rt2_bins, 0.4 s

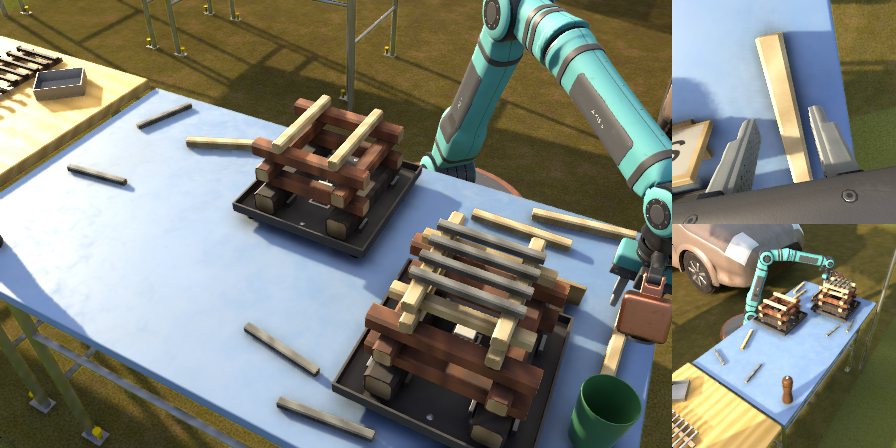R 626 463 55, 0 -1 -100, 12 99 -1, 42. Base. Camera 1428 260 849, -67 -30 -68, -41 91 -1

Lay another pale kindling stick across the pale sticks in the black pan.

0 126 129 104 129 127 126 158 128 128 128
